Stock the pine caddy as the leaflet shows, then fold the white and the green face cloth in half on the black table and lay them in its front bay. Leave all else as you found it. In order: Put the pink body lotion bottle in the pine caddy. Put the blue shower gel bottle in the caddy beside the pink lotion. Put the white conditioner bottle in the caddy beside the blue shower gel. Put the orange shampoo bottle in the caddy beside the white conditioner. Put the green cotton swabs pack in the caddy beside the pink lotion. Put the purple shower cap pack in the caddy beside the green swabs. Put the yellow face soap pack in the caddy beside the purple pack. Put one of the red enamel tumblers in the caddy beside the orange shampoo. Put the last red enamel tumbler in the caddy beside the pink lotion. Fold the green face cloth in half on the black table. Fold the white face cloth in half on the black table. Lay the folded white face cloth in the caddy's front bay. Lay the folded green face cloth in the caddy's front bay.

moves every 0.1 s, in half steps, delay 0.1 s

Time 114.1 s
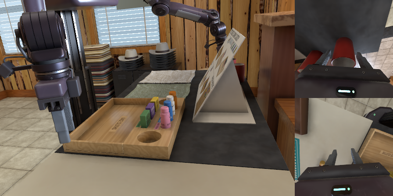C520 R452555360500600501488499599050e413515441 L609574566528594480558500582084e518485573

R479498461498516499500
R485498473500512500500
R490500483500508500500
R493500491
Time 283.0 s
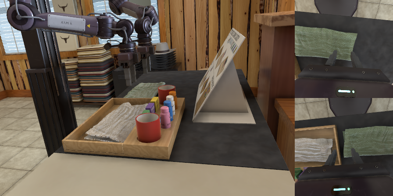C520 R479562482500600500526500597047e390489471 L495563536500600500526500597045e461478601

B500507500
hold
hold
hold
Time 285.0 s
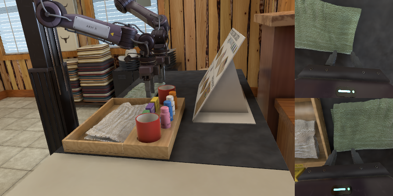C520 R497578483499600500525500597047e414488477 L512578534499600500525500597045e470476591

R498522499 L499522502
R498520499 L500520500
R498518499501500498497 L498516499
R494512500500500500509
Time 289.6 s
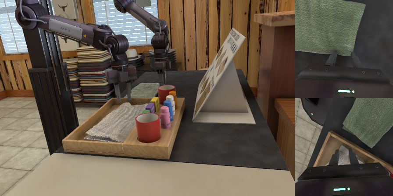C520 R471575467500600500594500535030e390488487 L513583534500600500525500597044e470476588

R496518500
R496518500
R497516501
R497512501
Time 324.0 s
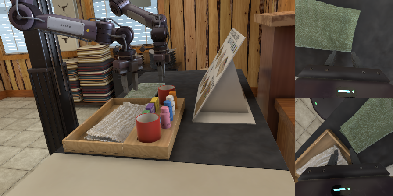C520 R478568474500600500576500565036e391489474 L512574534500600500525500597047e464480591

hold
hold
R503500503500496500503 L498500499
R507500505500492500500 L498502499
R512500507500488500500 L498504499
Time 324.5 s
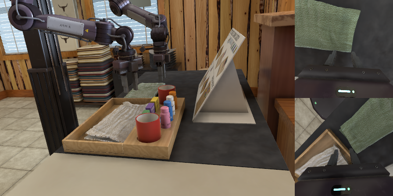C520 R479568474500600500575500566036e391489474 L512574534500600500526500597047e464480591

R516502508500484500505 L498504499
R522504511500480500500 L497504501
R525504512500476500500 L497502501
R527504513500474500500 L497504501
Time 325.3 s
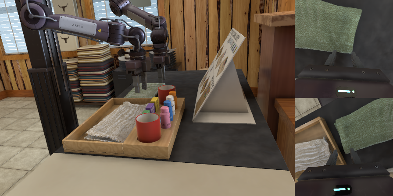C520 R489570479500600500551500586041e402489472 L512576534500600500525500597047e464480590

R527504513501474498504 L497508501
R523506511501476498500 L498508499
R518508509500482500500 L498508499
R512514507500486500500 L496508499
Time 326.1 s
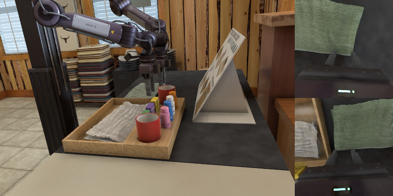C520 R497575483500600500526500597045e414488471 L512581534500600500526500597047e464480589

R498526499 L497508501
R498524499 L497504501500500500497
R498518499 L497502501500500500509
R497508501501498498500 L497502501
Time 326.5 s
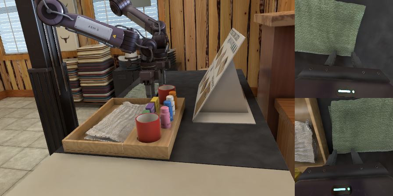C520 R497582483500600500526500597045e417487471 L512582533500600500525500597048e464480588

R497502501
R497502501500500500500
hold
hold
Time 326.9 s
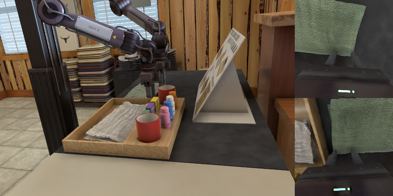C520 R498583483500600500525500597045e417487471 L512583533500600500526500597046e464480587

hold
hold
R497504501500500500495 L497502501500500500494
L498502499
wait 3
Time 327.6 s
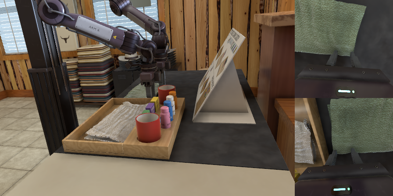C520 R498583483500600500525500597042e418487471 L512583533500600500526500597041e465480587

hold
R497502501500500500494 L498500499501500498494
R497502503 L496502499
R497504503500500500495 L496502499500500500495
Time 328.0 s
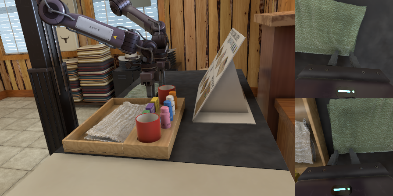C520 R498583483500600500525500597036e418487471 L512583533500600500526500597035e464480587

R498504506 L495500496
R498502506500500500494 L495502496500500500494
L496502494
R496504505500500500495 L496502494500500500495
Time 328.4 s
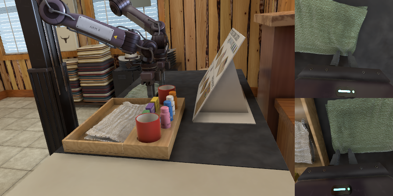C520 R498583484500600500525500597026e418487471 L512583533500600500526500597026e464480587

R498504506
R498502506500500500494 L496502494500500500494
R497502507 L494502493
R497504507500500500495 L494502493497500501495
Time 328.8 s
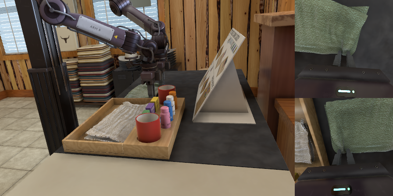C520 R498583484500600499526501597016e419487472 L512583532500600501525499597016e464480586

R497504507 L494502493497500501500
R498504510503498499493 L494502493500500500494
R498504510503498499494 L495502491500500500494
R496504509502500501500
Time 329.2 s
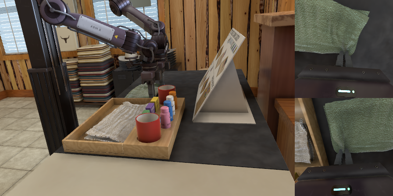C520 R498583485500600499525501597008e419487472 L511583531500600501525499597005e464480585

R498504510 L494502493
R498506510 L494502493
R496504509 L494502493
hold
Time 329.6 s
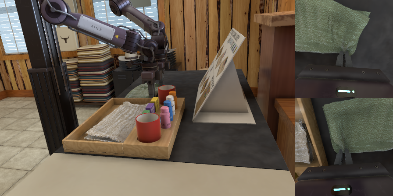C520 R499583486500600499525501597008e419486472 L511583530500600501525499597005e464480585

hold
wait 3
Le493504495
Le477512493
Le463518490
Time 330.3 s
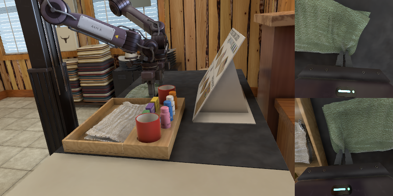C520 R499583486500600499525501597008e419486472 L511583530500600501525499597005e464480585

Le460518486
Le461516485
Le462514483
Le463512479
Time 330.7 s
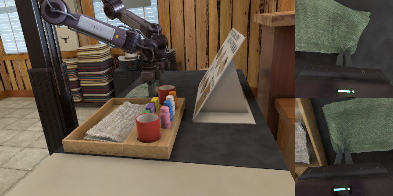C520 R499583486500600499525501597008e419487472 L511583530500600500525500597005e455484583

Le466510478
Le469508475
Le472506474
R495496507 L494494498
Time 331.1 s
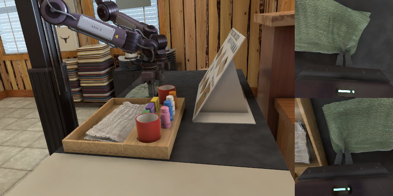C520 R499583486500600499525501597008e419487472 L511583530500600500525500597005e447487579

R495486507 L494484500
R497478503 L497474501
R496470500 L495470502
R493468502 L493468502
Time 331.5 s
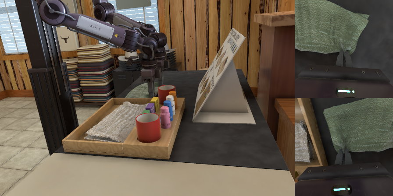C520 R498579487500600500525500597006e416487472 L511579530500600500525500597005e442488579

R491468501 L492466503
R488464502 L490462503
R486456503 L484458502
R483454506 L479454505
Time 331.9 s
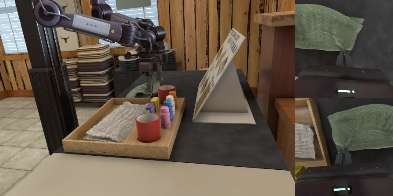C520 R497573487500600500525500597006e412488472 L509572530500600500525500597005e439488580

R481452505 L478452506
R479452505 L476452508
R476452506 L474452507
R474452507 L472454506
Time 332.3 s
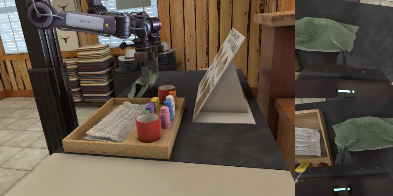C520 R492561488500600500525500597006e404489473 L504560532500600500525500597005e430489584

R471450508 L471452508
R467450508 L467450508
R464450509 L464450509
R463450511 L461450511
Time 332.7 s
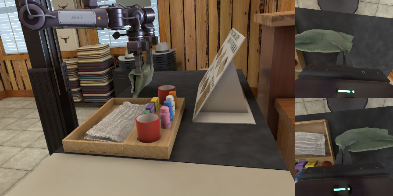C520 R486550490500600500525500597006e396489474 L497549533500600500525500597005e423489586

R461452511 L461450511
R465456508 L465454508
R469460507 L469460507
R476470506 L476470506
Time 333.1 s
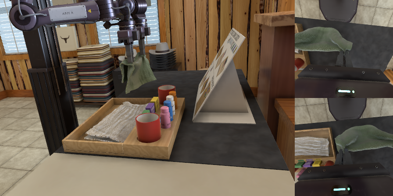C520 R478539492500600500525500597006e389488474 L489539535500600500525500597005e416488589

R483480504e490498509 L483480504
R492490503 L492488503
R497496503
L498500499
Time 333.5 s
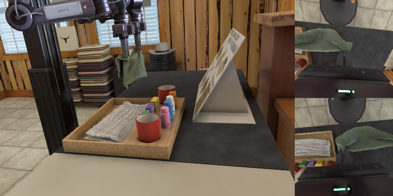C520 R475536493500600500525500597006e387488475 L487535536500600500525500597005e414487589

hold
hold
hold
hold
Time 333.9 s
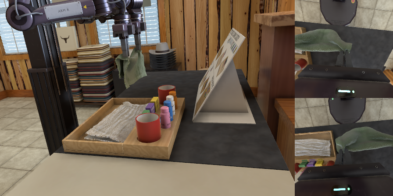C520 R475535493500600500525500597006e387488475 L487535536500600500525500597005e414488589

R496500499
hold
hold
hold
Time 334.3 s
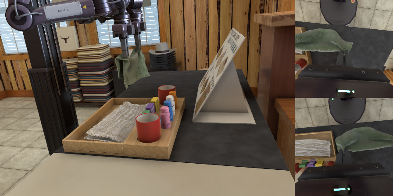C520 R475536493500600500525500597006e387488475 L487535536500600500525500597005e414488589

hold
hold
hold
hold
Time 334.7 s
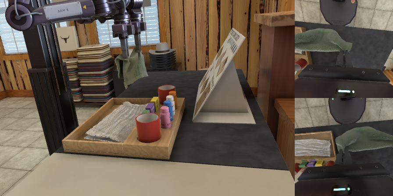C520 R475536493500600500525500597006e387488475 L487535536500600500525500597005e414488589

hold
hold
hold
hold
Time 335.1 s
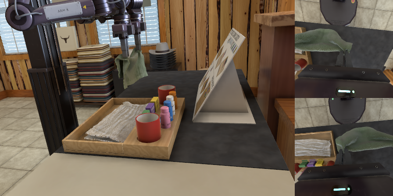C520 R475536493500600500525500597006e387488475 L487535536500600500525500597005e414488589

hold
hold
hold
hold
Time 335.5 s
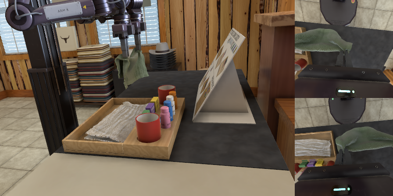C520 R475536493500600500525500597006e387488475 L487535536500600500525500597005e414488589

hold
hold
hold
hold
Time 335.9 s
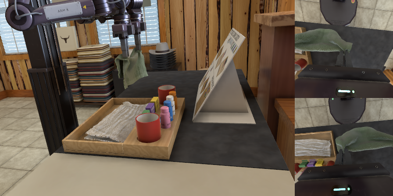C520 R475536493500600500525500597006e387488475 L487535536500600500525500597005e414488589

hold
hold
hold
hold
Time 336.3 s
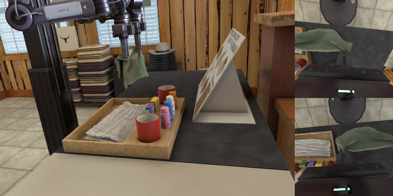C520 R475536493500600500525500597006e387488475 L487535536500600500525500597005e414488589

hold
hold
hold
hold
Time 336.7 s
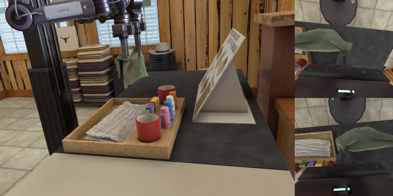C520 R475536493500600500525500597006e387488475 L487535536500600500525500597005e414488589

R490500505 L490498503
R478500506 L478500506
R467498508 L467500508
R457498511 L457500511
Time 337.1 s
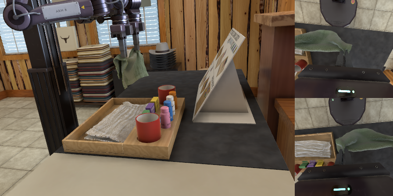C520 R472536493500600500525500597006e385488474 L484535537500600500525500597005e413487591

R450500512 L449502514
R445502515 L445502515
R443502514 L443502514
R445502515 L443502514
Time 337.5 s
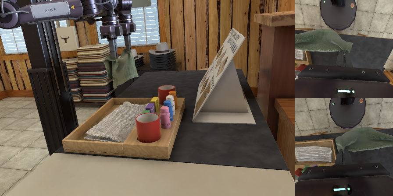C520 R461536496500600500525500597006e377486470 L473536540500600500525500597005e406484599

R452500513 L452502513
R460500510 L460502510
R469500507 L471502508
R481500505 L481500505
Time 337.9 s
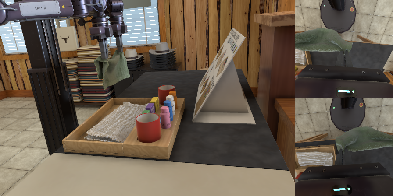C520 R451536499500600500525500597006e369482464 L463536542500600500525500597005e402480608

R490500503 L490500503
L496500500
hold
hold
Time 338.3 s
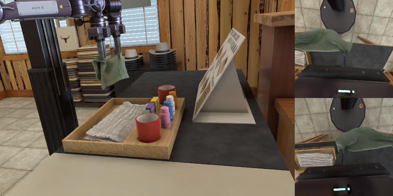C520 R450536499500600500525500597006e368481462 L461536543500600500525500597005e402479610

hold
hold
B500498500
B500492500
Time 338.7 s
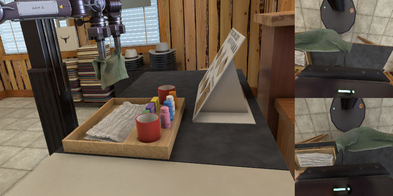C520 R450536499500600500525500597006e368481462 L461536543500600500525500597005e402479610

B500482500
B499472501
R495500491 B499464501
B499456501
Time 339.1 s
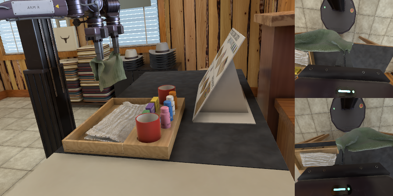C520 R447536491500600500525500597006e366481455 L459536535500600500525500597005e400479603

B499450501
B499445501
B499442501
B499440501
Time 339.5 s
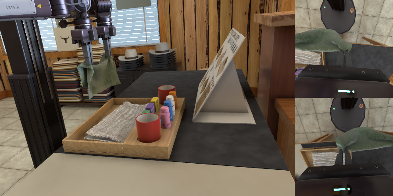C520 R440536466500600500525500597006e358481428 L451536509500600500525500597005e391479576

B499440501
B499442501
B499445501
B499449501
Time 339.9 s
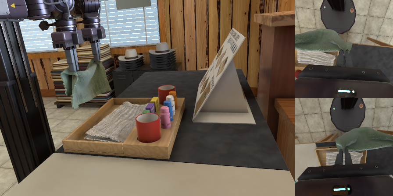C520 R434536443500600500524500597006e353481409 L445536486500600500524500597005e386479557

B499455501
B499463501
B499471500
B500480500
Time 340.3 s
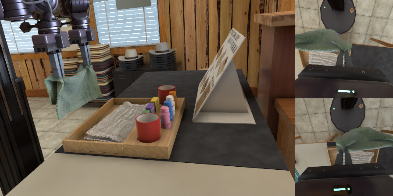C520 R429536425500600500524500597006e348481389 L440536468500600500524500597005e380479537

B500490500
hold
hold
hold
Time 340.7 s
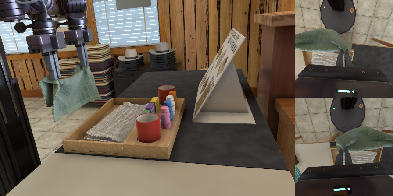C520 R428536421500600500524500597006e347481383 L439536465500600500524500597005e378479532

hold
L497498497
hold
hold
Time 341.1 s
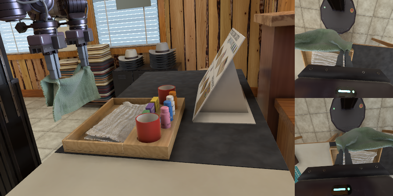C520 R428536422500600500524500597006e346481384 L439536465500600500524500597005e379479532

hold
hold
hold
hold
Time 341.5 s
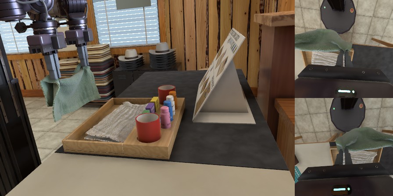C520 R428536422500600500524500597006e346481384 L439536465500600500524500597005e379479532

hold
hold
hold
hold
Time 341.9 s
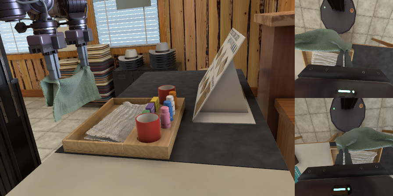C520 R428536422500600500524500597006e346481384 L439536465500600500524500597005e379479532

hold
hold
hold
R494508498 L494508498
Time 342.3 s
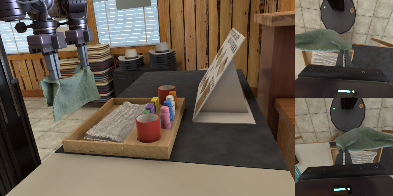C520 R428536422500600500524500597006e346481384 L439536465500600500524500597005e379479532

R489518496 L491518496
R486526492 L487526495
R488528493 L486528492500502500500
R490530494500502500500 L488530493
